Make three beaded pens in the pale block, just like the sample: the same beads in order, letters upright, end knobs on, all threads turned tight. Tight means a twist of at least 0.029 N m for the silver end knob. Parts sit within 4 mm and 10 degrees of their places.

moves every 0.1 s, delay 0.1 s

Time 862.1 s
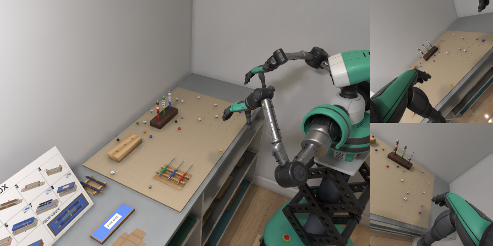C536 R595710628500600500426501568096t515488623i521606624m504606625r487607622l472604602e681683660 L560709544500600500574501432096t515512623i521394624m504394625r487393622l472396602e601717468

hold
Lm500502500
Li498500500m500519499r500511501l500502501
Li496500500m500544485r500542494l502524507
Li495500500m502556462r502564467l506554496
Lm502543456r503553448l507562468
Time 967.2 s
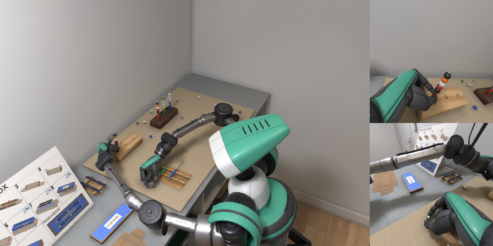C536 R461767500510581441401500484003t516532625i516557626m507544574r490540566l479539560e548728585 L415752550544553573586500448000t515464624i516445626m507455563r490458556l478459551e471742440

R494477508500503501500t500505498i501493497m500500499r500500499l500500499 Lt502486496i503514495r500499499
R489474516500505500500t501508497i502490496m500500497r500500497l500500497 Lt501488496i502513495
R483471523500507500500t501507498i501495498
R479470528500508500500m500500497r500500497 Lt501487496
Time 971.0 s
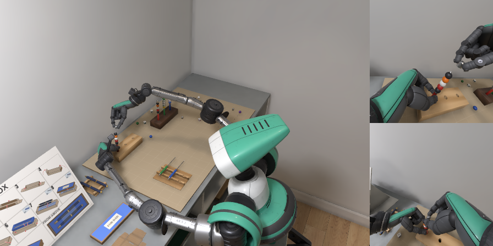C536 R418725554479581445407500536002t517533625i516556625m507544566r490542559l479541553e532713570 L415752550544553573586500448000t515465625i516445626m507455563r490457556l478459551e471742440

R498508495
R500505498
R500503500 Lt501486495i502513495
R500502500 Lt501487496i502512496
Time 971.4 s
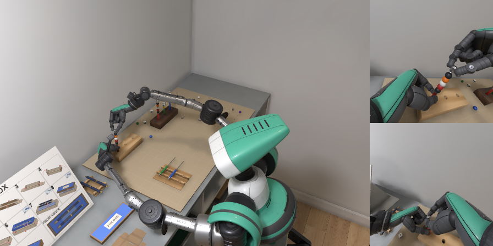C536 R417728552479581445407500536002t517533625i516556625m507544566r490542559l479541553e532714570 L415752550544553573586500448000t515465625i516445626m507455563r490457556l478459551e471742440

R500502500
hold
hold
hold
R500500500500502500500
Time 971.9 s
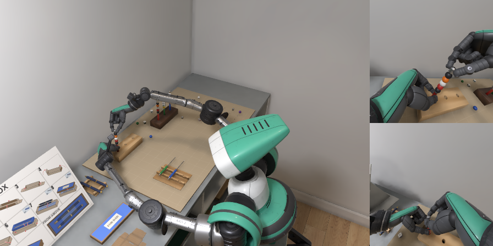C536 R417729553478581445407500536002t517533625i516556625m507544566r490542559l479541553e532715570 L415752550544553573586500448000t515464625i516445626m507455563r490457556l478459551e471742440

R501500500500505500500
R502500499500509500500 Lt501486495i503514495
R502500499500512500500 Lt501483494i503516493
R502500499500516500500e510487503 Lt501482493i503517492
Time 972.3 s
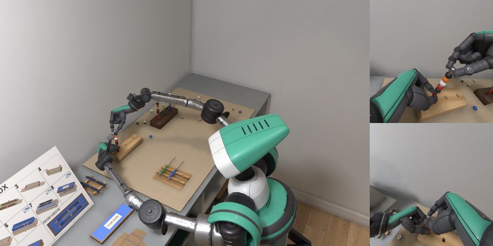C536 R417729552474581447410500543002t517533625i516556625m507544566r490542559l479541553e534714572 L415752550544553573585500448000t515464625i516445626m507455563r490457556l478459551e471742440

R502500499500519500500 Li502517493
R503500499500523500500
R503500498500527500500t500507498m500500501l500500501 Lt500488496i501512496
R502500496500531499500t500508498i501493498m499500500e498476483 Lt501488496
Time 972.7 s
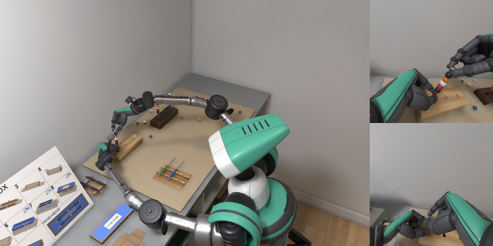C536 R417729553460581456426500567002t517533625i516556625m507544566r490542559l479541553e538708572 L415752550544553573585500448000t515464624i517445626m507455563r490457556l478459551e471742440

R502500496500534499500t500509498i501492498m500500499r500501499l500500499e492476476
R502500495500537500500t501509497i501491497m500501498r500501498l500501498e484480469
R502500495500538500500t501510497i502489496m500501498e477486463
R501500496500535500500t501511496i502488495m500501498r500501498e473493461
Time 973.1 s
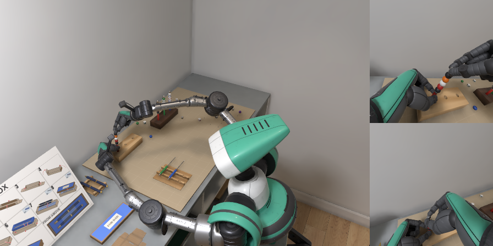C536 R418729552444581480467500594001t516534625i516556626m507544565r490542558l478541553e535698563 L415752550544553573585500448000t515464624i516445626m507455563r490457556l478459551e471742440

R500500496500530499500i502489496m500500498l500500499e475500463
R500500496500523499500t501512496e480502468
R501500497500517500500 Lt501487496i502514495
R501500498500510500500t501510497i501491497 Lt501484494i503516493
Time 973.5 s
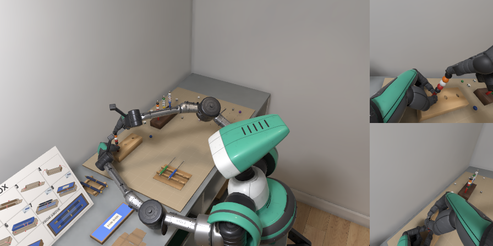C536 R418729552441581506511500599001t516534624i516555625m507545563r490543556l478542551e525697548 L415752550544553573585500448000t515464624i516445626m507455563r490457556l478459551e471742440

Rt501506498i501494498 Lt501488496i502513495
Rt501505499i501495499m500500502r500499501l501500501
Rr500499502l501499502 Lt501487496i502512496
R500499500m500499503
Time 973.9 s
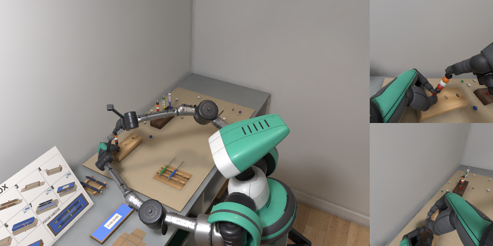C536 R418729552442581512520500598002t516533624i516556626m507545563r490543556l478541551e523698545 L415752550544553573586500448000t515464624i516445626m507455563r490457556l478459551e471742440

Ri500495498r500499502
R500498500
hold
Lt502485495i503515494
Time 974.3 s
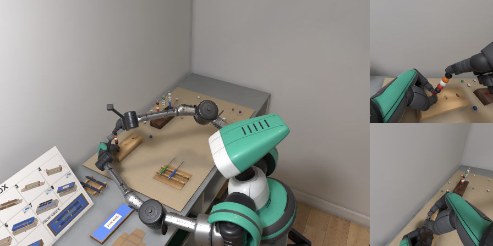C536 R418729552442581511519500598002t516533625i516556626m507544566r490541559l479540553e523698545 L415752550544553573586500448000t515464624i516445626m507455563r490457556l478459551e471742440

Rt501506498i501494498l500500501 Lt501482494i503518493
Rt501508498i501493498 Lt502480492i504520491
Rt502506498i501495498
R500497500t502507498i501494498 Lt502477491i504522490
R500496500t502508498i501492497m500500499r499501499l500501499 Lt502476490
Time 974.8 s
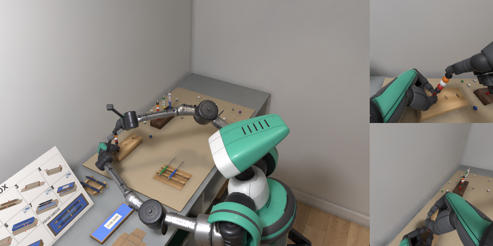C536 R418729552442581511519500598002t516533624i516556626m507544566r490541559l478540554e523698545 L415752550544553573586500448000t515464624i516446626m507455563r490457556l478459551e471742440

Rt501509498i501491497m500501498r499501498l500501498 Lt503474489i505525488
R501500499t500505499i501495498
Rt499503499 Lt502481493i503518492
Rm500500501l501500500 Lt501488496i502511496m500500499
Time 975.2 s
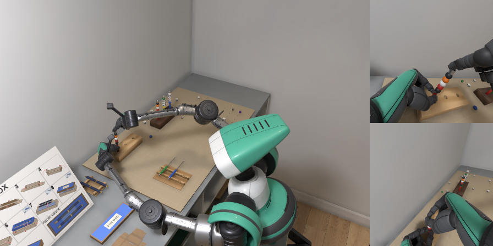C536 R418728552442581511519500598000t518538623i517551624m507545565r490542558l478541552e523697544 L415752550544553573585500448000t515464624i517446626m507455563r490457556l478459551e471742440

Rt499502499r500500501
Rt500501500i500499500m500499500r500500501l500500501 Lt501487496
Rt500499500i500501500m500500499r500500499l499500500
Rt500499500r500500499
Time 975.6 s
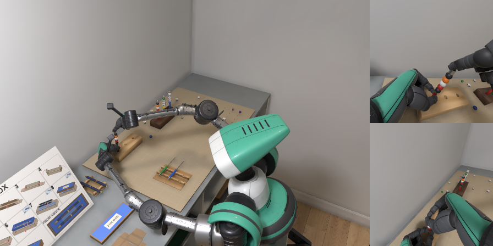C536 R418728552442581511519500598000t518538623i517552624m507545565r490542558l478541553e523697544 L415752550544553573585500448000t515465624i517446626m507455562r490457556l478459551e471742440

Rt500498500i500502500
Rt499497500i499503500l501500500
Rt499493500i499509500m500500502r500500502l501500501
Rt497491501i498512501m500499505r500500503l500500502
R500498500i498512501m500500504r500499503l501498504
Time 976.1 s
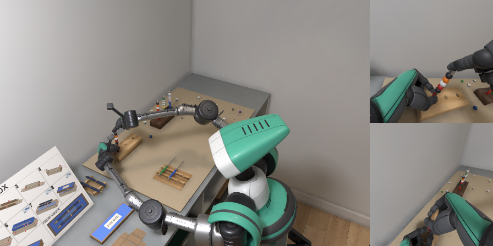C536 R418728552442581511519500598001t518534623i516556624m507545565r490542557l478541552e523698544 L415752550544553573586500448000t515465624i517445626m507455562r490457556l478459551e471742440

R500490500t498497501i499506501m500499507l501499503
R501483500500499500500t499500500r500497504l501500503
R501484501500494500500t499501500i500499500r500498504l500500502
R501490503500489500500i500499500m499500502
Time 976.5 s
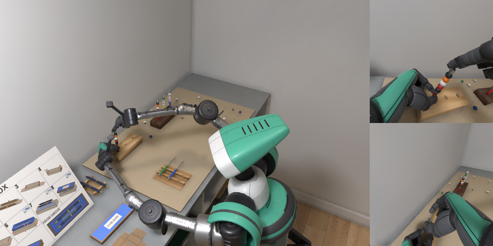C536 R418724552442581511519500598012t516528624i515566625m507543572r490541561l478540556e523697544 L415752550544553573586500448000t515464624i517445626m507455562r490457556l478459551e471742440

R502495505500485500500r500500502l500500501
R502496505500483500500l501500501
R502496505500482500500r500501501 Lt502487496
R501498504500481500500r500501501e517499522
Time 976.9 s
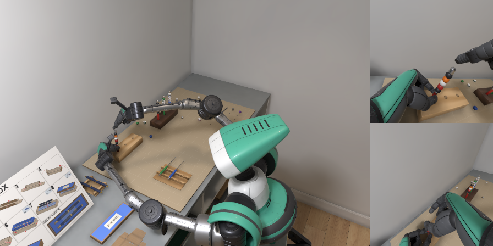C536 R419721553441581499498500600011t515528624i515566625m506543574r490539565l478540558e529695552 L415752550544553573586500448000t515464624i517445626m507455562r490457556l478459551e471742440

R501499505500481500500l500499501
R502498505500482500500
R502498505500482500500
R501499505500481500500
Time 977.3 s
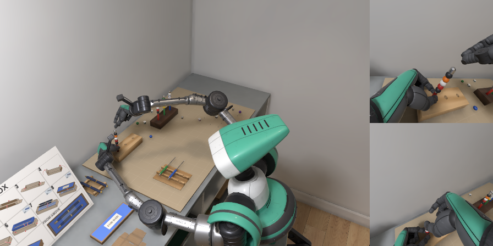C536 R419721554443581485474500596011t515528624i515566625m506543574r490540566l479540559e535696561 L415752550544553573586500448000t516464624i517445626m507455562r490457556l478459551e471742440

R501499504500481500500
R501498504500481500500
R501498504500482500500
R501499505499482500500e504510510
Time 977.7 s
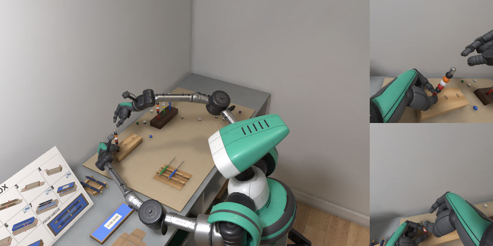C536 R420720555451581468445500583011t515528624i515566625m506543574r490540566l478539559e539701569 L415752550544553573586500448000t516464625i517445626m507455562r490457556l478459551e471742440

R500499504499482500500e501510507
R500498504500482501500e499511506
R501499504500484500500
R501498503500487500500
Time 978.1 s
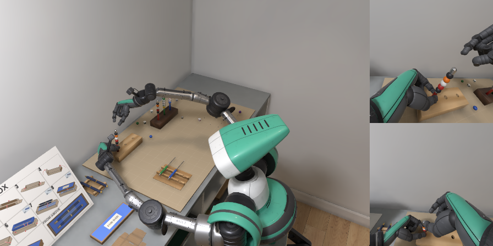C536 R420720556462581456424500565011t515528624i515566625m506543574r490540566l478539559e540705572 L415752550544553573586500448000t516464625i517445626m507455562r490457556l478459551e471742440

R500500501500490500500
R500500501500493500500
R500499501500496500500
hold
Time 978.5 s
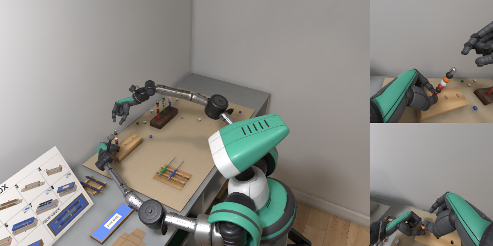C536 R421719557469581450415500552011t515528624i515566625m506543574r490540566l478539559e538708572 L415752550544553573586500448000t516464625i517445626m507455562r490457556l478459551e471742440

hold
hold
hold
R497507494
R494515489
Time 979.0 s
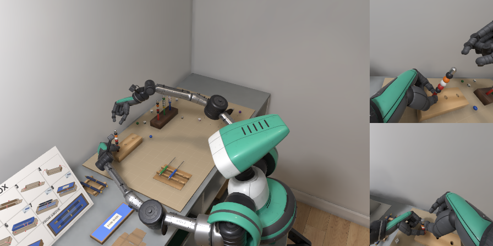C536 R421719557470581450414500551011t515528624i515566625m506543574r490540566l478539559e537709572 L415752550544553573586500448000t516464625i517445626m507455562r490457556l478459551e471742440

R493519488
R494517490
R497515494
R499512498
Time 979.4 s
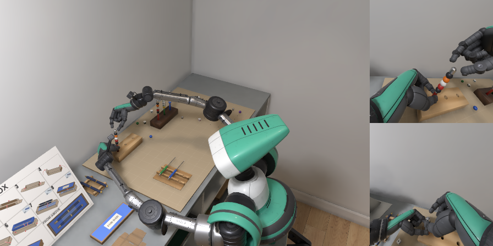C536 R418726553470581450414500551011t515528624i515566625m506543574r490540566l478539559e536711572 L415752550544553573586500448000t516464625i517445626m507455562r490457556l478459551e471742440

R500507500
hold
hold
hold
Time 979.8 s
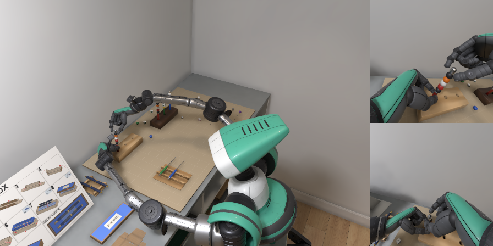C536 R417730552470581450414500551011t515528624i515566625m506543574r490540566l478539559e536712573 L415752550544553573586500448000t516464625i517445626m507455562r490457556l478459551e471742440

hold
R501499501t500505500i500496500
R502499501
R502499501500501500500t500505500i500496500
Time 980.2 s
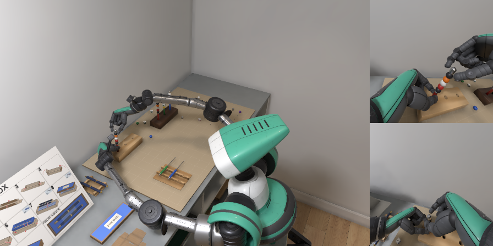C536 R418730553470581450414500551008t515530624i515564625m506543574r490540566l478539559e536712573 L415752550544553573586500448000t516464625i517445626m507455562r490457556l478459551e471742440

R501499500t500504500i501496500
R500499499500501500500t500504500i501496500
R500499499500503500500t500504500i501496500e504494499
R501499499500511501500i500496500
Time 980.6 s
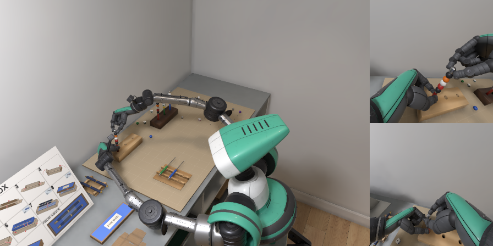C536 R418730553469581450415500553002t515535625i516560625m506543574r490540566l478539559e537712573 L415752550544553573586500448000t516464624i517445626m507455562r490457556l478459551e471742440

R502499498500520501500t500503499i500497499
R503500497500530499500t501507497i501493497m500500498r500500498l501500499
R503500496500538499500t501511496i501490496m500500497r500500497l501500497
R503499495500544500500t501511496e486473469
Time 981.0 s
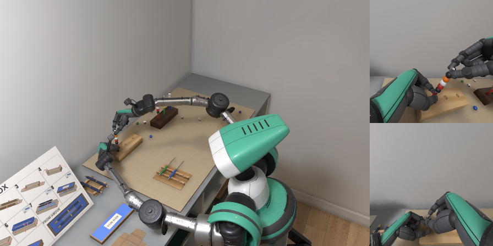C536 R418730553454581464439501579000t515536624i516558625m506544573r490540565l479539559e539705571 L415752550544553573586500448000t516464624i517445626m507455562r490457556l478459551e471742440

R502498495501546500500m500500497r500500497e478477458
R501498495501542500500m500500497r500500497l501501498e471487454
R500499495501534500500t502510497m500500497l501501498
R500499497500520500500i502490497m500500497r500500497l500500498
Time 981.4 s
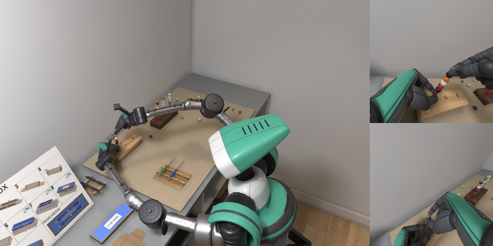C536 R418730552441581498497500600000t514537624i516558625m506544570r490540561l479540556e530697556 L415752550544552573585500448000t516464624i517445626m507455562r490457556l478459551e471742441

Rm500500497l500500498
Rm500500497r500501497l500500498 Lt502486495i501513495
Lt503485494i502515494m500500501
Rt502508498i501492498m500500498l500500499
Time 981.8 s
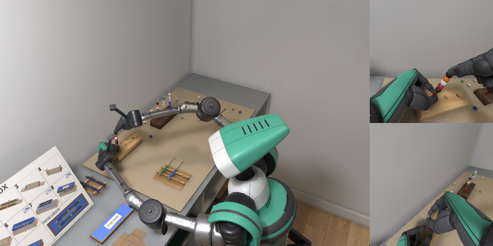C536 R418730552441581505509500600000t515537624i516558625m506544566r490540558l479540553e526697550 L415752551544553573585500448000t516464624i516445626m507455562r490457556l478459551e471742440

R501499500500497500500t500502499i500497499m500500501r500499501 Lt502485495i502514495
R501499501500492500500t500499500i500501500l500500501
R500499503500479500500t500499500
R500500504500465500500t500499500i500502500e527503539
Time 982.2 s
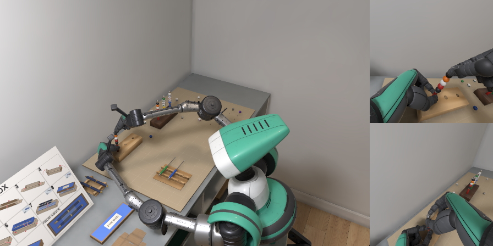C536 R418730552441581499499500600002t515535624i516560626m506544567r490540559l478540553e527697552 L415752550544553573586500448000t516464624i516445626m507455563r490457556l478459551e471742440

R500500505500457500500t500498500i500503500e529511543
R499500505500454500500t500496500i500504500e522520538
R498500504500456500500t500497500
R497500503500459500500t500497500i499501500m500500501r500500501l500500501
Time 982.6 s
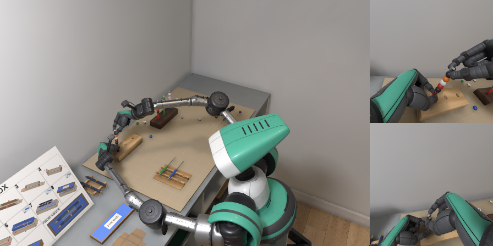C536 R418730553454581465440500580006t515532624i516563625m506544567r490540559l478540554e538701568 L415752550544553573586500448000t516464624i516445626m507455563r490457556l478459551e471742440

R497500503500463501500m500499503r500500502l500500502
R497500503499467501500i499500500m500499505l500500503
R498500501499478501500m500500505r500500502l500500503
Rr500500502
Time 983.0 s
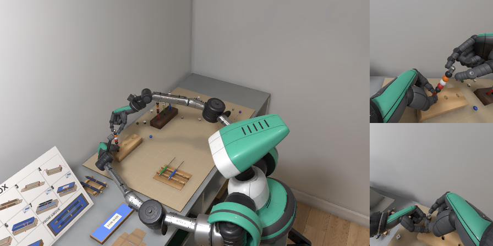C536 R418730553475581448410500544008t514531624i516564626m506543570r490540561l478540555e535713572 L415752550544553573586500448000t516464624i516445626m507455563r490457556l478459551e471742440

Rt501499500m500500502r500500502l500500502 Li503515494
R501499500m500500502r500500502 Lt502483494i503517493
R500499501500500500500r500500502
Rr500500502l501500501
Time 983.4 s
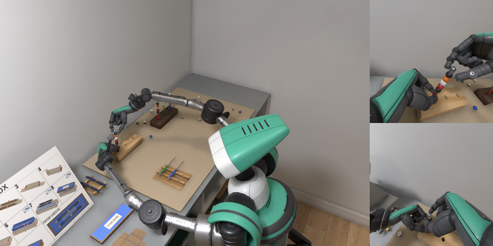C536 R418730553478581445407500537009t515530624i515564626m506543574r490539563l478540558e534715572 L415752550544553573586500448000t516464624i516445626m507455563r490457556l478459551e471742440

Rr500501502l501499501
R498499500
R497498501
hold
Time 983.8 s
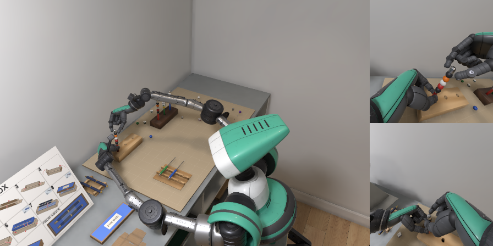C536 R417730553478581445407500537009t515530624i515564626m506543574r490540566l479539559e533715571 L415752550544553573586500448000t516464624i516445626m507455563r490457556l478459551e471742440

hold
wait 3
Rt500503500i500496500
Rt500504500i500495500
R501500500500501500500i501494500
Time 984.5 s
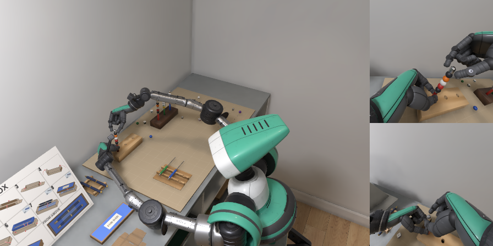C536 R417729553478581445407500537009t515530624i515564626m506543574r490540566l479539559e532715571 L415752550544553573586500448000t516464624i516445626m507455563r490457556l478459551e471742440

Rt500504500i501494500
R501499500500502500500t500504500i501494500 Lt501482494
R501499500500504500500t499500500i500498499
R501499499500513500500t500504499i501494498m500500499
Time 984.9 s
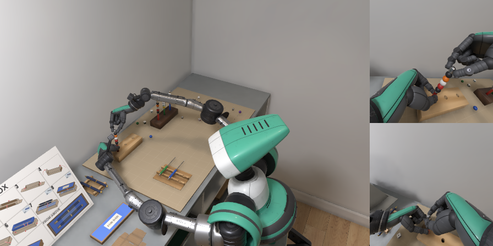C536 R417730553477581446408500539002t515533624i516558626m506543574r490540566l479539559e533714571 L415752550544553573586500448000t516464624i516445626m507455563r490457556l478459551e471742440

R502500498500524500500t500509497i501491496m500500497r500500497l500500498e514479503
R504500497500533500500t502512496i502489496l501500497
R504500496500538500500m500500497 Lt501481493i503518493
R503500496500540500500i502489496m500500497r500500497l501501497
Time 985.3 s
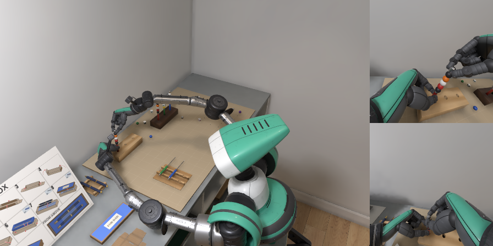C536 R417730553461581456425500566001t515534624i516556625m506544572r490540564l479539558e538707572 L415752550544553573585500448000t516464625i516445626m507455563r490457556l478459551e471742440

R502499496500541500500t502511497m500500497e486476469 Li504519492
R501499496500543500500m500500497r500500497l500500498e477480459 Lt502482493
R501499495500542500500m500500497r500500497l500500498e470488453
R500499495501536500500e470500457 Lt502479492i504521491
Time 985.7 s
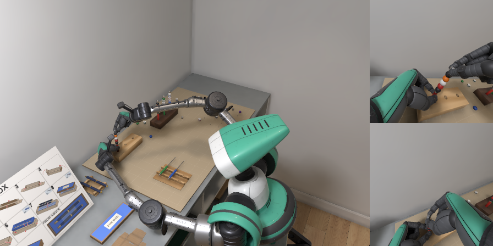C536 R418730553443581486477501597000t515534624i517556625m506544568r491540561l479540555e533697560 L415752550544553573586500448000t515464624i516445626m507455563r490457556l478459551e471742440

R500500496501528499500m500500497r499501497l500501498e472512466 Lt501487495i503514494m500500499
R501500498500516499500
R501500499m500500497l500501498 Lt501485494i503516493
Lt500487496i501514495
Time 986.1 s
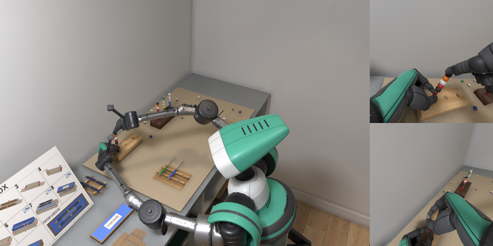C536 R418730553442581510517500598000t515534624i517556625m506544565r490541557l479541552e523699546 L415752550544552573585500448000t516464624i517445626m507455562r490457556l478459551e471742440

R501499499500501500500m500501498r500501499l500501499
R500500499
hold
Rt503511496r500502499 Lt501488496i502513495
